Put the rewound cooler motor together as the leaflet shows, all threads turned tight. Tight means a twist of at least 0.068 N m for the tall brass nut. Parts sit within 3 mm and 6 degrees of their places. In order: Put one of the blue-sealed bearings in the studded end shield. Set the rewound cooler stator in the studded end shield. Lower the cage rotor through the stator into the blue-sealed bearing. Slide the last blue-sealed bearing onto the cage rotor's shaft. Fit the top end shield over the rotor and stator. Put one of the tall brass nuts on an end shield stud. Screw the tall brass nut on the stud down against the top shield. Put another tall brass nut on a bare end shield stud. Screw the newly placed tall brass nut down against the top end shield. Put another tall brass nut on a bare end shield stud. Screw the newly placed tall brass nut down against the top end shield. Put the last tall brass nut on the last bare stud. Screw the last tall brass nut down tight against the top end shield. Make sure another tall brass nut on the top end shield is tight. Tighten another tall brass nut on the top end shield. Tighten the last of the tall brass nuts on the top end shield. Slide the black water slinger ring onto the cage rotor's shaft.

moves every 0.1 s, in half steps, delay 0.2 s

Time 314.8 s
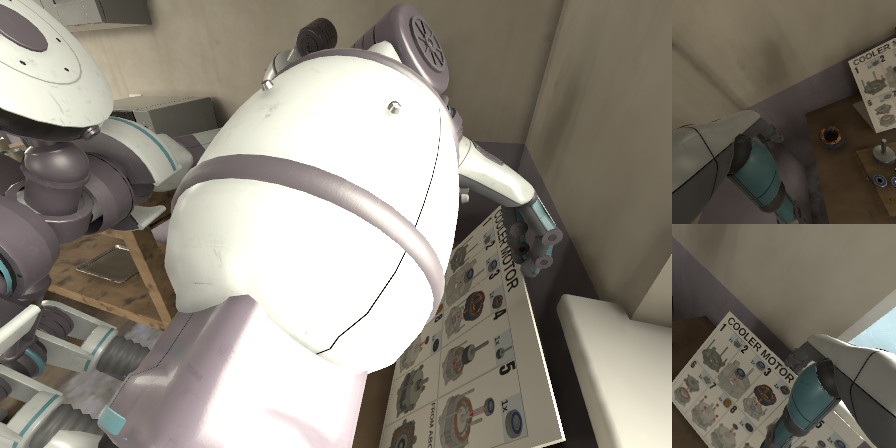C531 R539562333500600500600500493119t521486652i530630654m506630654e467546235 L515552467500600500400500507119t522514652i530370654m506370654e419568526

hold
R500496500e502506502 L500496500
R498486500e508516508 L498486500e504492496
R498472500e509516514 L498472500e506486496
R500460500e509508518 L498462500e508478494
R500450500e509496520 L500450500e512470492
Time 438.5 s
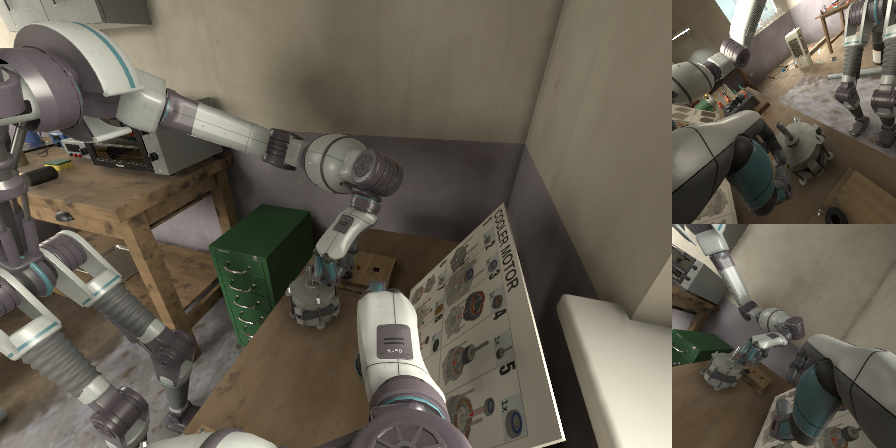C531 R510592325507582556510443582019t524531633i525586635m508554593e399575262 L495613383500600500565500576000t524454633i528429635m509445581e453571491

L501500506498404498500t500503500i500496500
L499500504498406498500
L496500503498410498500
L496500503498412498500i499500500m500501505
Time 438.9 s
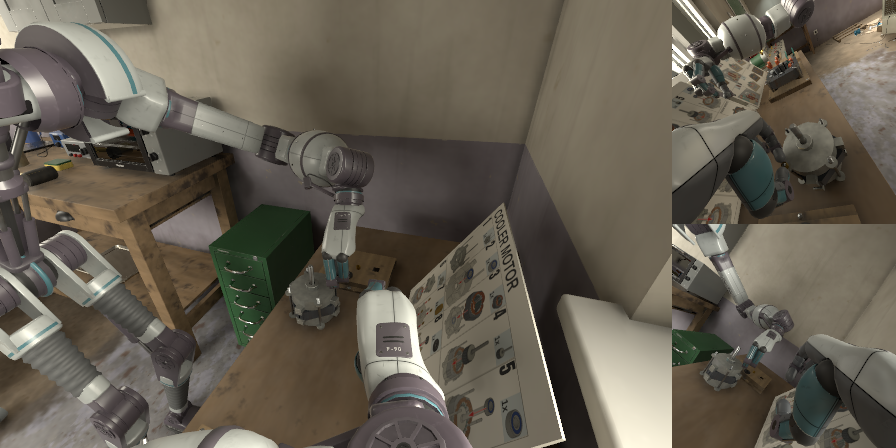C531 R510592325507582556510443582019t524531633i525586635m508554593e399576262 L495613384499600501502499600002t524457633i528425635m509445581e444571505

L496498503498412498500m500500507
L496498503498412498500m500500508
L496500501500410498500t500497500i500502500m500500508
L496500499502402498500t500495500i501504500
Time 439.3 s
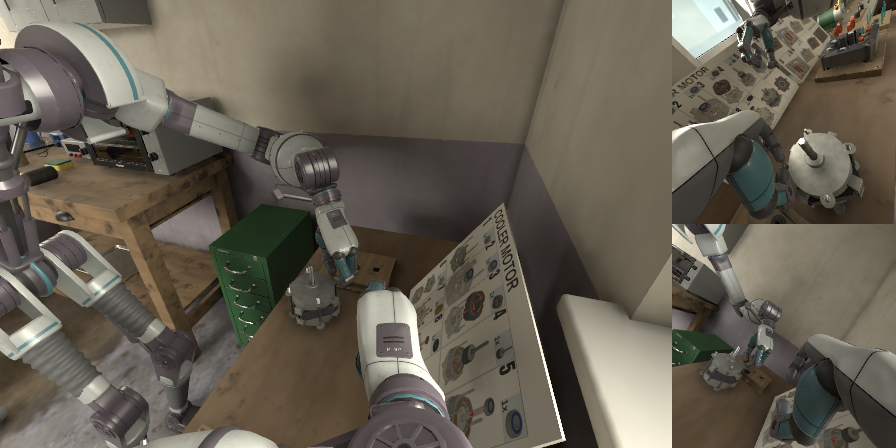C531 R510592325507582556510443582019t524531633i525586635m508554593e399575262 L495613385499600500444500583003t524458633i527424635m509445586e437573511

L496498499502398498500i501505500
L498496498499428496500t500497500i501505500
L500498500501468496500t500502500i499500500
L500500500502492498500t500499499i500501499m500500499
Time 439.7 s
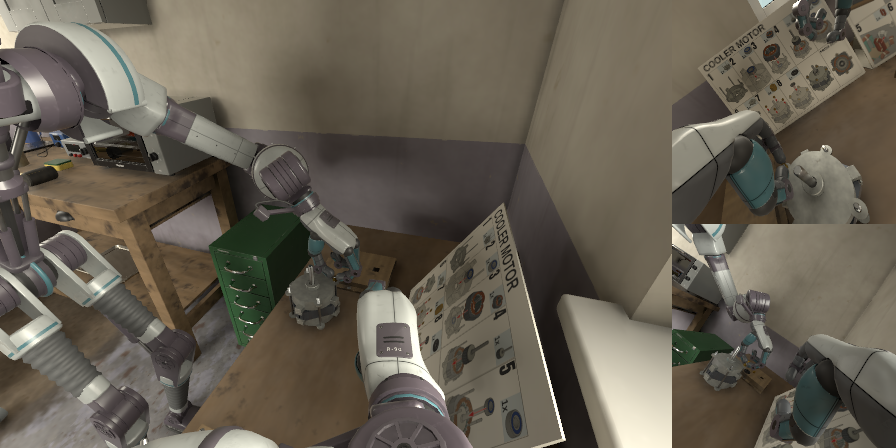C531 R510592325507582556510443582019t524531633i525586635m508554593e399575262 L494613385499600499405499531000t524454633i527429635m509445593e434585503

Lt500498498i500502498m500500496
Lt501496498i501504498
L500500500502504500500m500500496
L502500500502528500500m500500496
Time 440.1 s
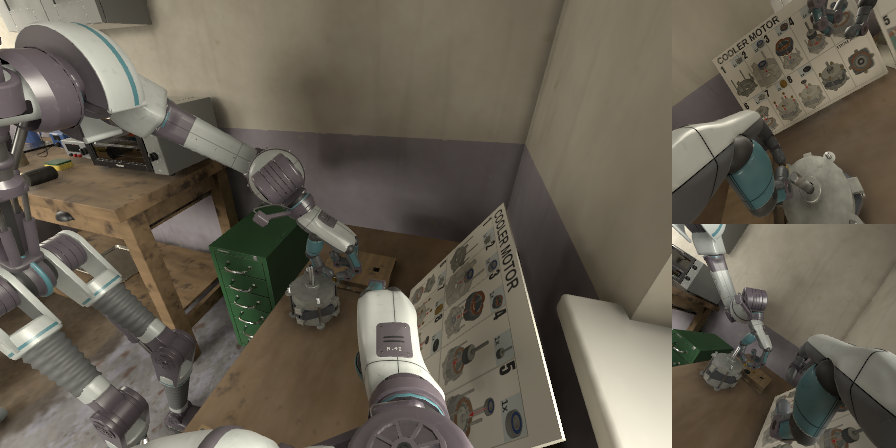C531 R510592325507582556510443582019t524531633i525586635m508554593e399575262 L494613385500600499403500524000t524455633i527429634m509445590e434589499

L502500500500560500500t500495498m500500496e504452552
L504502499500582500500t500496499m500500496
L504502499498590502500t501495498i501504498m500500496
L504502499498592502500t501494497i501505498m500500496
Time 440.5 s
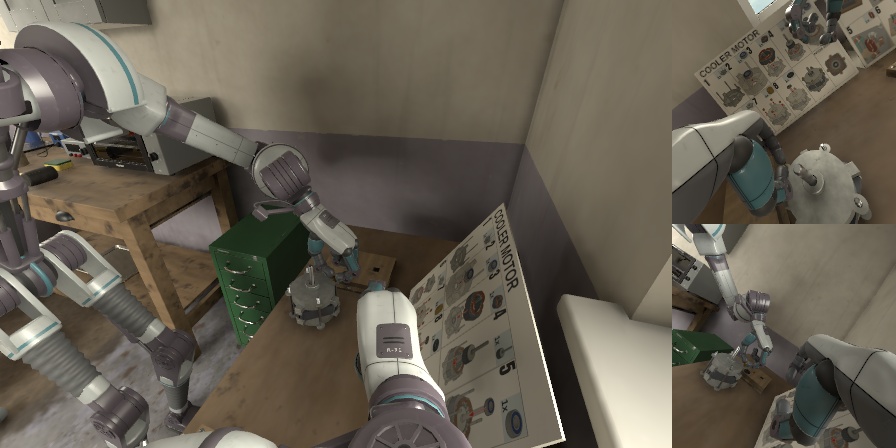C531 R510592325507582556510443582019t524531633i525586635m508554593e399576262 L494613385501600500413500549000t524454633i527430635m509445585e434584504

L504502499498590502500t501493497i501506498m500500496
L504502499498588502500m500499497
L504504499498588502500m500499498
L504504497498588502500
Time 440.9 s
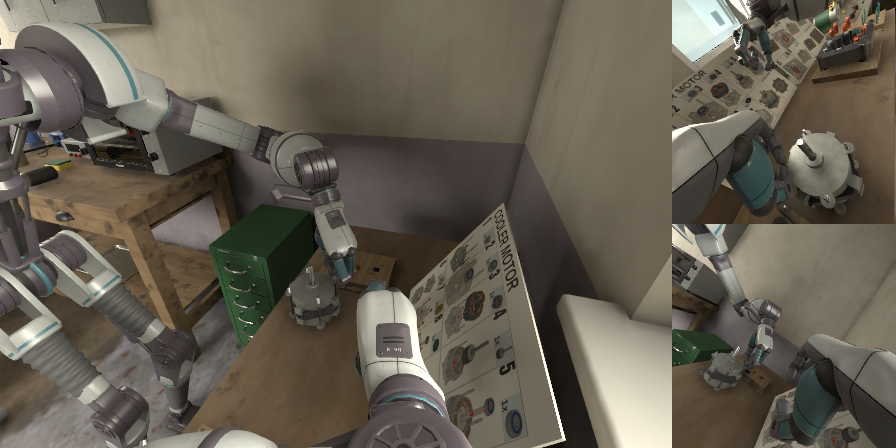C531 R510592325507582556510443582019t524531633i525586635m508554593e399576262 L494613384500600501459500591000t524454633i528430635m509445580e438573511

L506504497500588502500
L504504497500596502500
L504504497500606502500
L503504495501596504500t500496498i500504498
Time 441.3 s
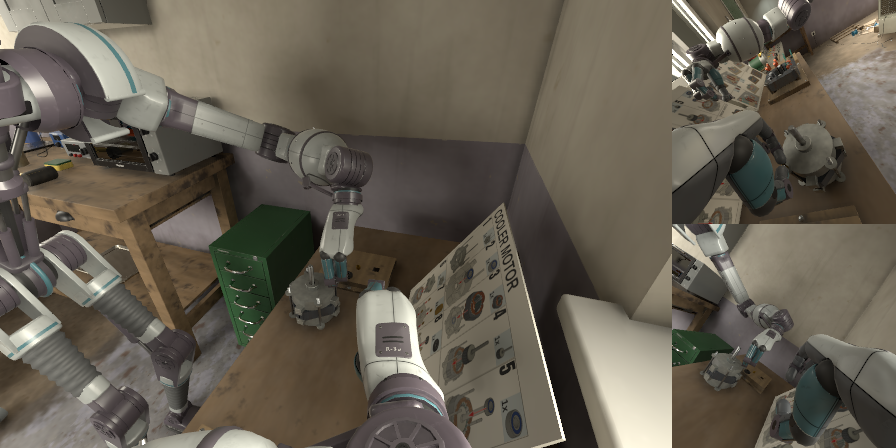C531 R510592325507582556510443582019t524531633i525586635m508554593e399576262 L495613384501600500520500598000t524454633i528430635m509444579e445569506

L504504497502558502500t500499500i500501500
L502504500502510502500t500501500i500499500
L501502506502462502500t500502500
L501502508502428502500i500499500
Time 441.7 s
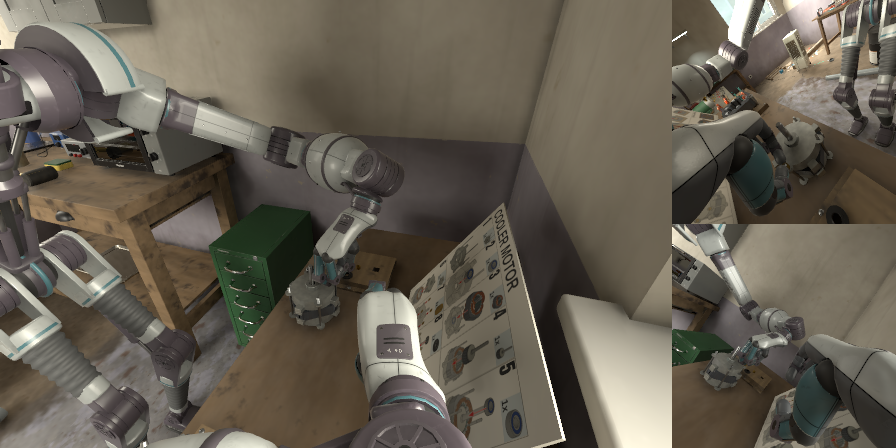C531 R510592325507582556510443582019t524531633i525586635m508554593e399576262 L495613383500600499567501574000t524454633i527429635m509444579e454569491

L501500508500410500500t500502500i500498500e450496576
L499502506498404498500t500503500i500497500
L499500504498406498500t500503500i500497500
L496500503498412498500m500500501
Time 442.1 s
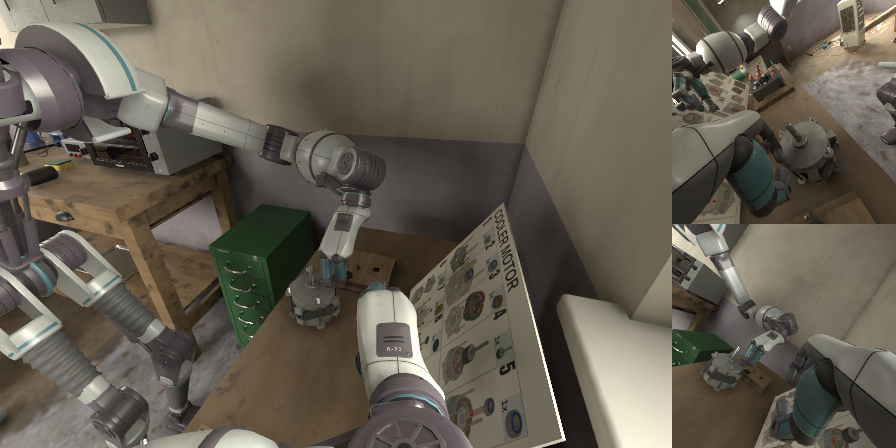C531 R510592325507582556510443582019t524531633i525586635m508554593e399576262 L495613384499600501532499595000t524455633i528427635m509444579e448570500

L496498503498416498500m500501507
L496500503498414498500i499500500m500500507
L496500503500414498500m500500507
L496498501500412498500m500500507
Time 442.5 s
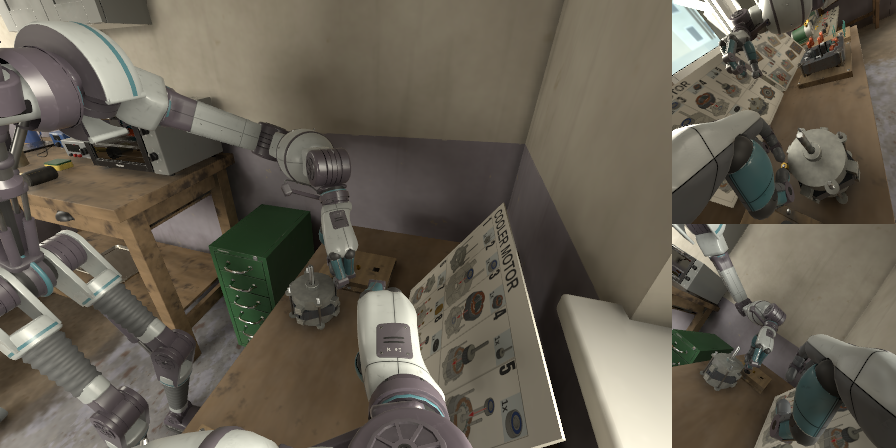C531 R510592325507582556510443582019t524531633i525586635m508554593e399575262 L495613385499600500463499593003t524458633i527425635m509445583e440570511

L496498499499406496500
L496500499501396496500m499501504
L496500499502412498500e501562435
L498498498502452498500m500500501
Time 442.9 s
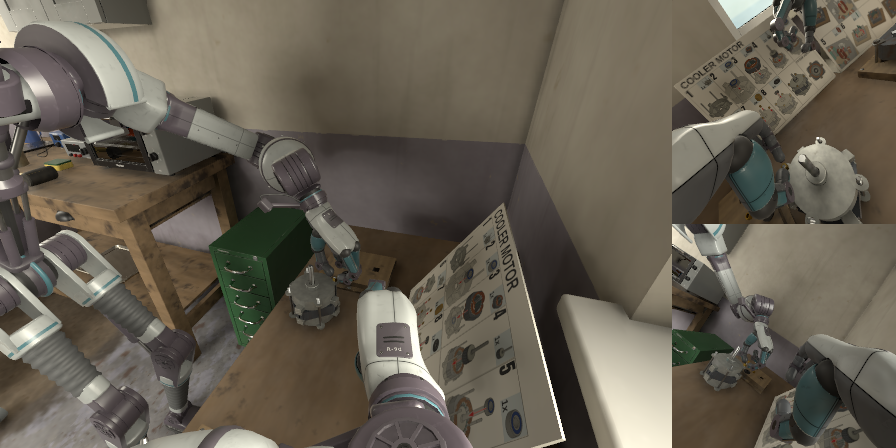C531 R510592325507582556510443582019t524531633i525586635m508554593e399575262 L494613385499600499415500552003t524459633i527425635m509445591e435578509

hold
hold
L498500502502498500500t500499500i500501500
L498500502502498500500t500495500i501504500
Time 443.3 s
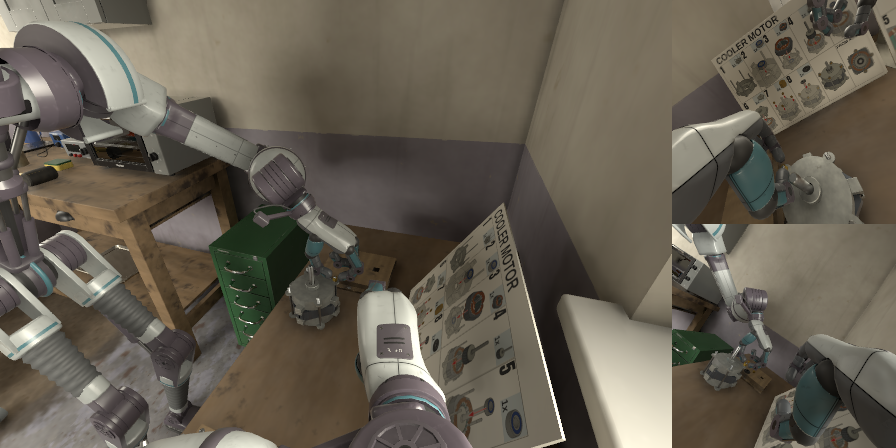C531 R510592325507582556510443582019t524531633i525586635m508554593e399575262 L494613385500600499403500524003t524459633i527425635m509446593e435586500

L498500500502500500500
Lt500496500i500504500
Lt500497500i500504500
L500500502500504500500t500497500i500499500
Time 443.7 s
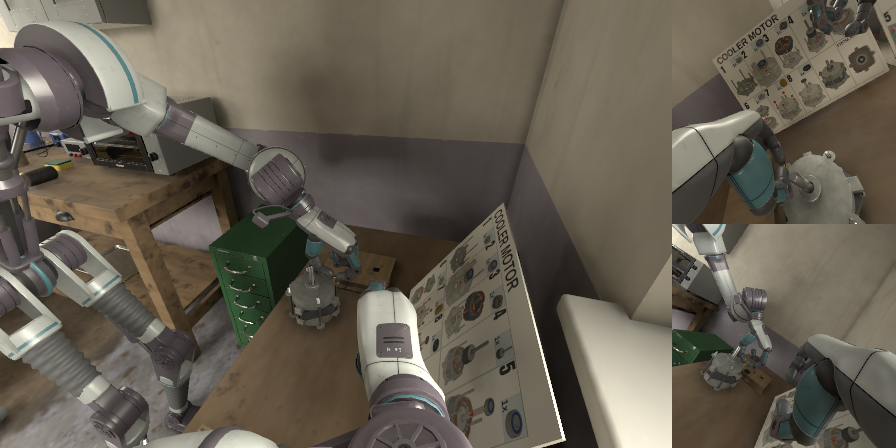C531 R510592325507582556510443582019t524531633i525586635m508554593e399575262 L494613385500600500403500523000t524454633i527428635m509446593e435586500

L502502502500532500500t500500499i500501499
L502502500500564500500t500498498i500503498m500500498
L504502501500584500500m500500496
L504502499498592502500i501504499
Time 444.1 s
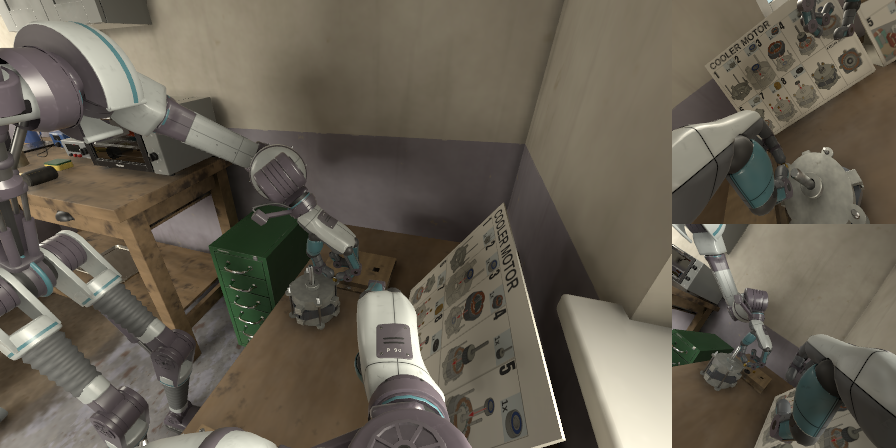C531 R510592325507582556510443582019t524531633i525586635m508554593e399575262 L494613385500600501405500531000t524453633i527428635m509445593e435584502

L504502499498592502500t501497499m500500496
L504502499498588502500t501497498i501505498m500500496
L502502500498586502500t501496498i501505498m500500496
L502504500498586502500i501506498m500500496
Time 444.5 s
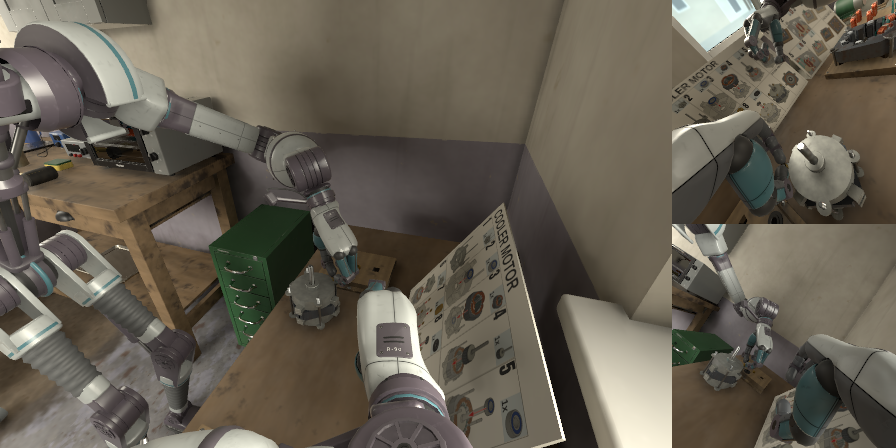C531 R510592325507582556510443582019t524531633i525586635m508554593e399575262 L494613385501600501441499580000t524454633i527428635m509445588e437573511

L502504498498586502500t500495497i501507497m500500496
L502504498498586502500
L502504498500592502500t500494497i501508496m500499497
L502504498500602502500t501494497
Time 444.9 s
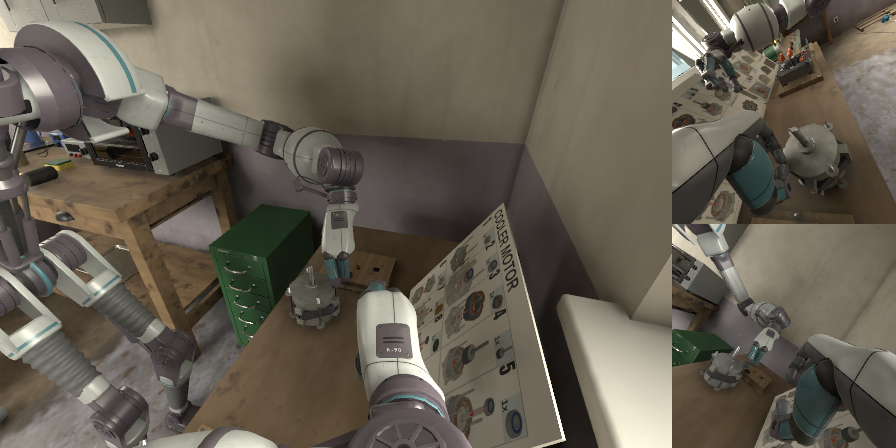C531 R510592325507582556510443582019t524531633i525586635m508554593e399575262 L495613384501600500504500600000t524454633i527428635m509445582e443567509

L502504498500598502500t501496498i501505498
L502504498500564502500t500499500i500501500m500501501
L502504500502516502500t500501500i500499500
L501504504502466500500
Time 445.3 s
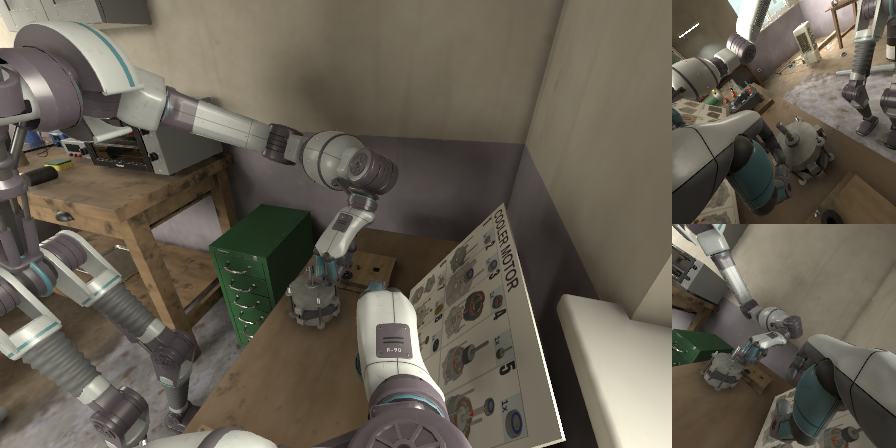C531 R510592325507582556510443582019t524531633i525586635m508554593e399575262 L495613383501600498564501576000t525454633i527428635m509444580e452568495

L501502506502432500500t500502500i500498500m500500501e467496561
L499500506500414500500t500502500
L499500506498408498500t500503500i500497500
L499500504498408498500
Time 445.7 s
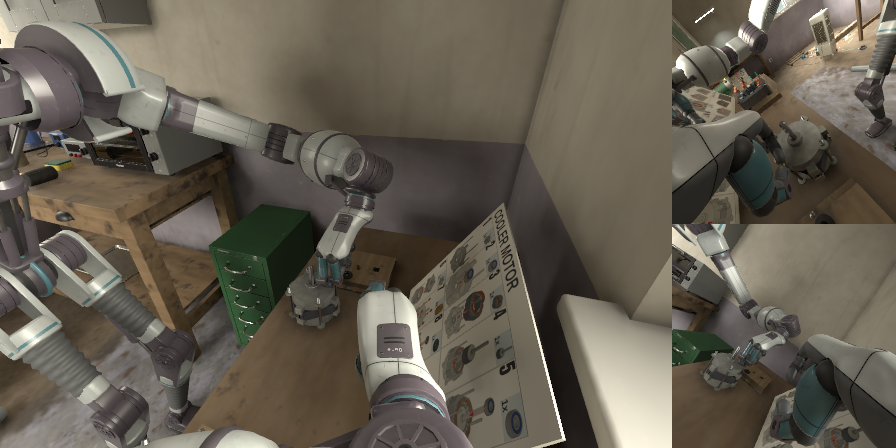C531 R510592325507582556510443582019t524531633i525586635m508554593e399575262 L495613384500600500542500591000t525455633i527426635m509445581e451568498

L499498504498412498500
L498498502498414498500t500501500i499500500m500501505
L496500503498416498500t500501500i500501500m500500507
L496500501498416498500m500500507
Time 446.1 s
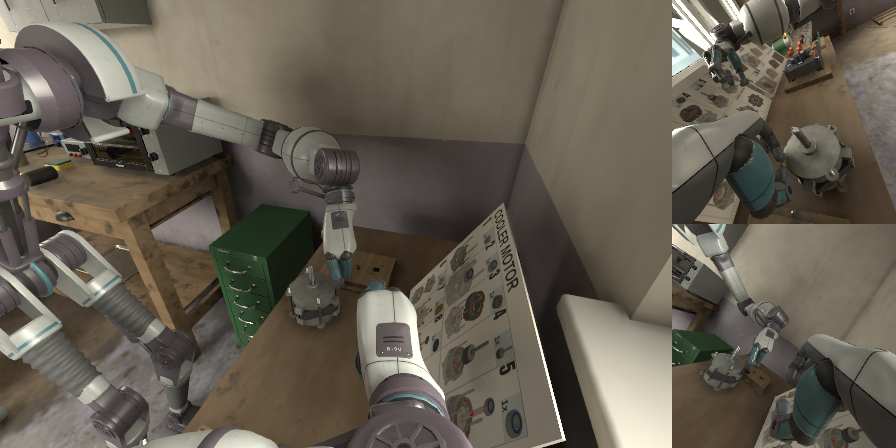C531 R510592325507582556510443582019t524531633i525586635m508554593e399575262 L495613385500600501480499598002t524457633i527424635m509445582e442567510

L496500501500416498500m500500506
L496500501502410498500t500497500i500503500m500500505
L496498499501400496500t500496500i500505500
L496498499501404496500e502564433
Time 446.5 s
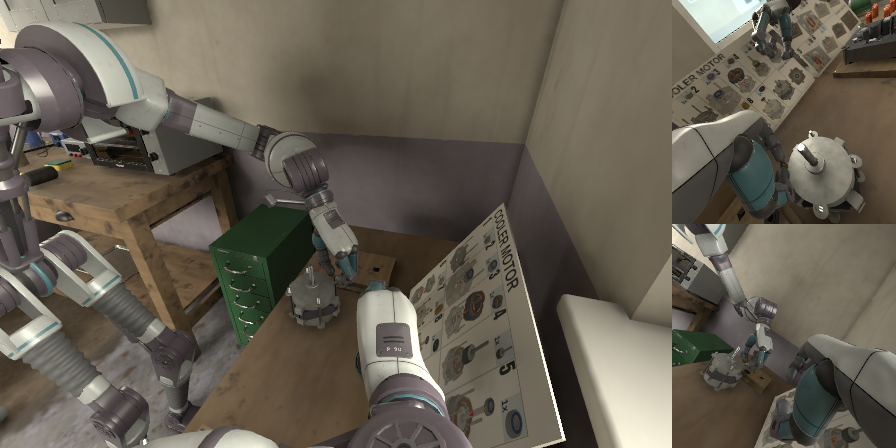C531 R510592325507582556510443582019t524531633i525586635m508554593e399575262 L494613385499600500429499570002t524458633i527425635m509446591e437572512

L496498499502438498500t500497500i500502500
L500498500502474498500t500497501i500499500
L500502500502496498500t500501501i500499500
L500502500502512498500t500500499i500503499m500500499
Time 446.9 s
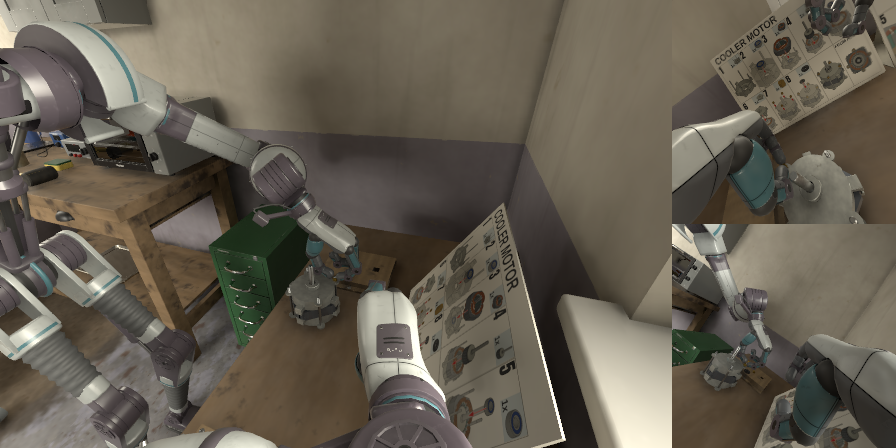C531 R510592325507582556510443582019t524531633i525586635m508554593e399575262 L494613385500600500403500524000t524454633i527428636m509446593e437583502

L502502500502540500500t500499498i501504498m500500496
L504502499500568502500
L502500500500584502500t500498499i501504499m500500496
L502500502498588500500t500497499m500500496
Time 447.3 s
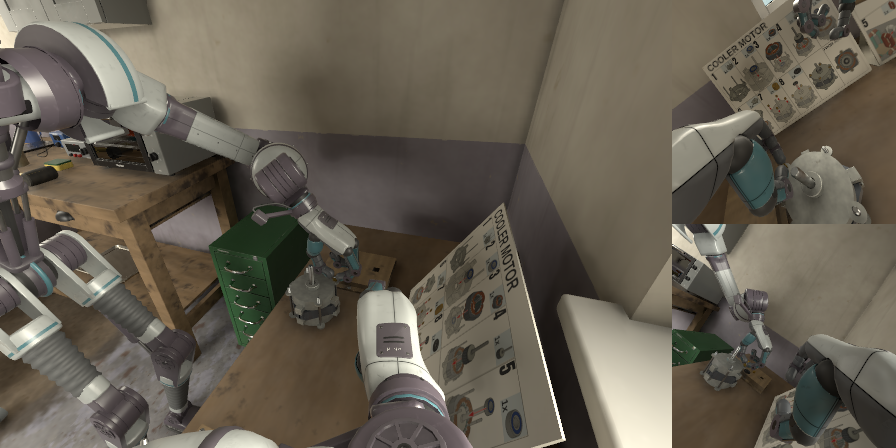C531 R510592325507582556510443582019t524531633i525586635m508554593e399575262 L494613385501600501408500540000t524454632i527429635m509446591e437582504

L502502500498588500500i500505499m500500496
L504502499496588503500t501496499i501505498m500500496
L504502499498586502500t501496498i501506497m500500496
L504502499498584502500t501495498
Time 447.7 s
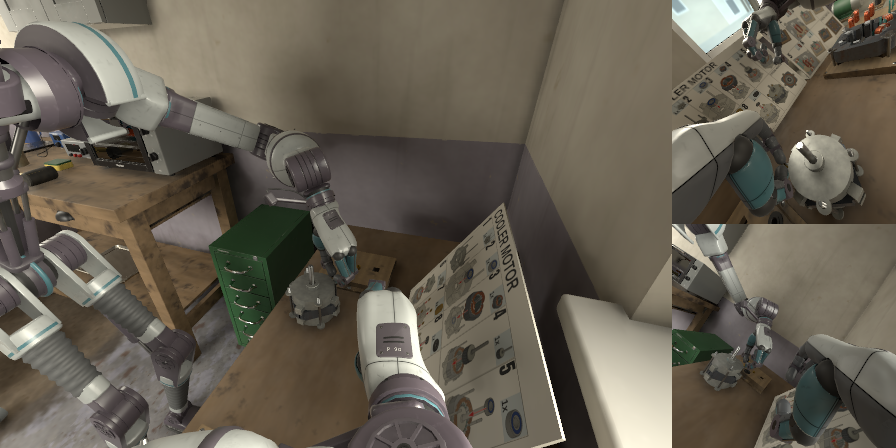C531 R510592325507582556510443582019t524531633i525586635m508554593e399575262 L494613385502600501448500585000t524454632i527429636m509446586e438571512

L502504498498586502500t501494497i501507496m500499497
L504504497499588504500i501508496m500499497
L502504498500594502500t501493497
L502504498502604502500m500500498
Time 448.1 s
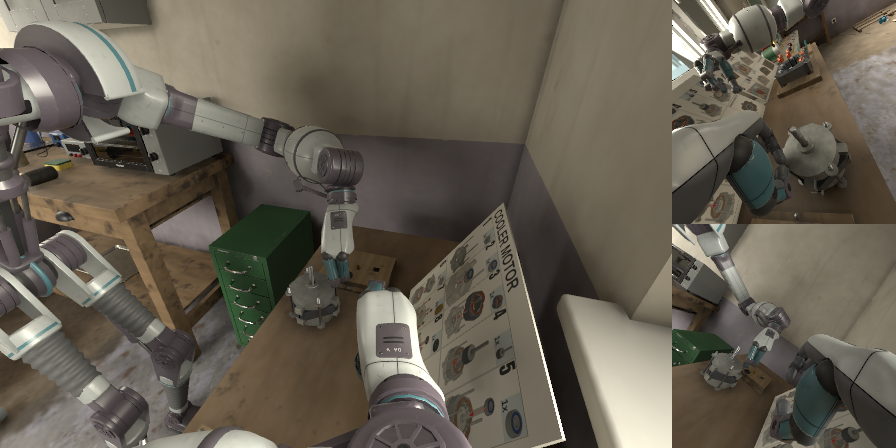C531 R510592325507582556510443582019t524531633i525586635m508554593e399575262 L495613384502600500498500600000t525454633i527429635m509445582e444566510

L502504498502596502500t500496498i501505498m500500499
L502502498500558502500t500499500i500501500m500500501
L502502500500510502500t500501500i500499500
L503504504502462502500t500501500e485496533
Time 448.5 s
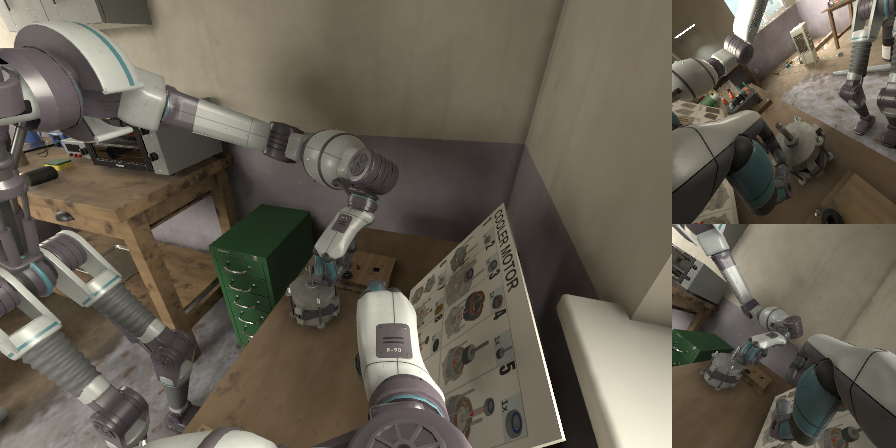C531 R510592325507582556510443582019t524531633i525586635m508554593e399575262 L494613383501600499565500576000t525454633i527429635m509445579e453566495

L501504506502430500500t500502500i500499500
L501500506500412500500t500502500i500498500
L501498506498406498500t500503500i499497500
L501500506498408498500
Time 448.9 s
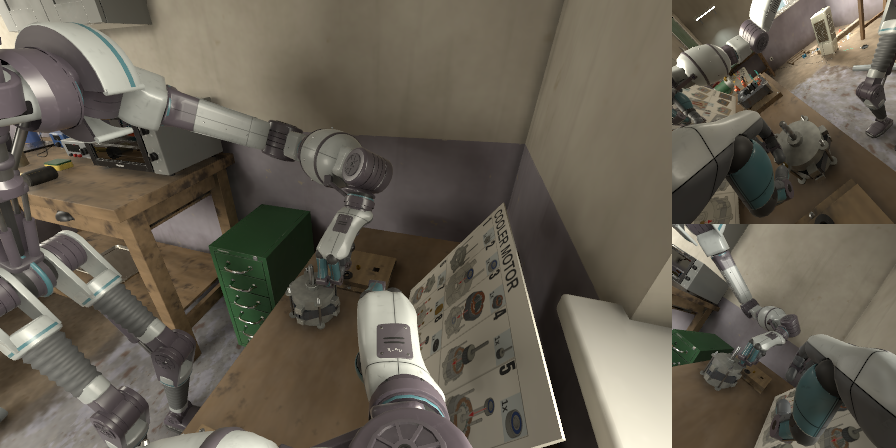C531 R510592325507582556510443582019t524531633i525586635m508554593e399576262 L495613384501600501540499591000t525455633i527427635m509444581e452566499

L497500505498414498500
L496498503498418498500m500501504
L496498501498418498500t500501500m500500507
L496498501498416498500m500501509
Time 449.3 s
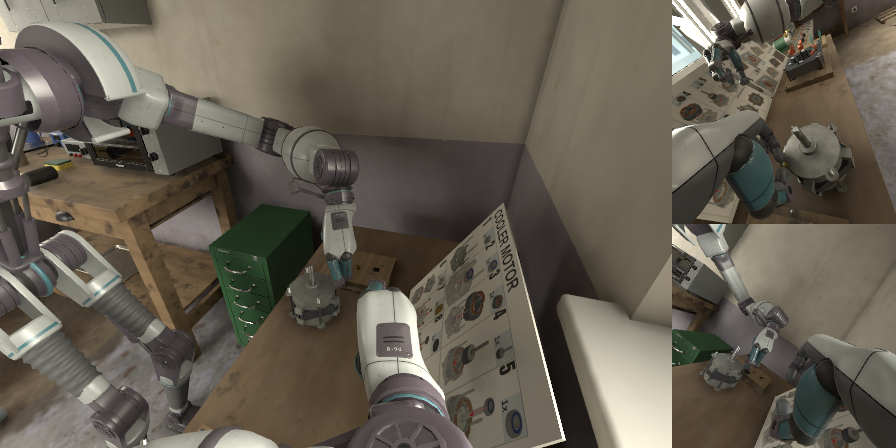C531 R510592325507582556510443582019t524531633i525586635m508554593e399576262 L495614385500600501479499598002t525458633i526425635m509445581e443565511

L496500501499416496500m500500507
L496500501499410496500t499497501i500503500m500500505e488546473
L496500501500400498500t500496501i501505500
L498496500500404498500t500496500
